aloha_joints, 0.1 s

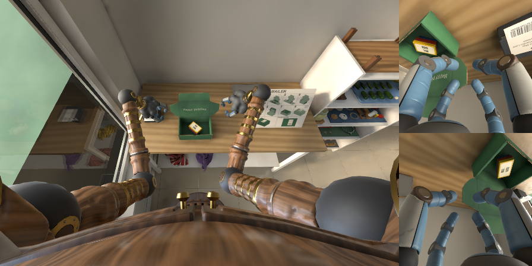R joints -48 20 66 105 9 -98 -93, 699 -195 1111, 38 35 -86, 16 89 43, 50, tips 0 -36 179, 33 0 179, 0 33 179, -33 0 179. L joints -9 12 23 99 19 -95 -86, 693 243 1066, 31 -33 -89, -17 90 -40, 45, tips 0 32 178, 31 0 178, 0 -32 179, -31 0 179. Torso joints 670. Base. Head -1 62. Camera 100 -1 1895, 47 -1 -88, -2 -100 0
[-0.164, 0.209, 0.406, 1.725, 0.333, -1.666, -1.504, 0.23, 0.000, 0.032, 0.178, 0.031, 0.000, 0.178, 0.000, -0.032, 0.179, -0.031, 0.000, 0.179, -0.843, 0.349, 1.160, 1.840, 0.154, -1.705, -1.620, 0.25, 0.000, -0.036, 0.179, 0.033, 0.000, 0.179, 0.000, 0.033, 0.179, -0.033, 0.000, 0.179, 0.670, 0.000, 0.000, 0.000, -0.016, 1.081]

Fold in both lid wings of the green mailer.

[-0.116, 0.283, 0.410, 1.608, 0.380, -1.688, -1.676, 0.24, 0.000, 0.033, 0.179, 0.033, 0.000, 0.179, 0.000, -0.033, 0.179, -0.032, 0.000, 0.179, -0.702, 0.423, 1.104, 1.701, 0.170, -1.732, -1.821, 0.18, 0.000, -0.033, 0.177, 0.025, 0.000, 0.176, 0.000, 0.025, 0.176, -0.025, 0.000, 0.175, 0.670, 0.000, 0.000, 0.000, -0.014, 1.081]
